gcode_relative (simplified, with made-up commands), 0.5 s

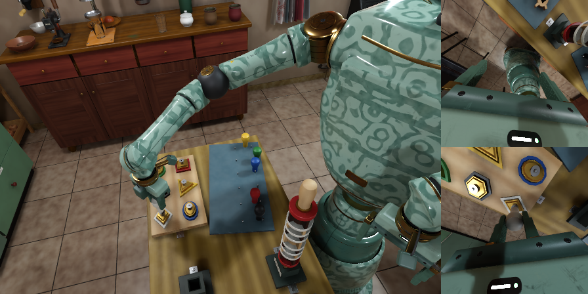R 574 -375 111, -1 0 -100, -25 97 0, 32. L 282 157 220, 4 0 -100, 0 -100 0, 110. Base. Camera 687 140 810, -42 -58 -70, -78 63 -6

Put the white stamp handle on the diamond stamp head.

T1 G91 G1 X0.7 Y-0.3 Z-6.1 A0.0 B0.0 C0.0 S0.3
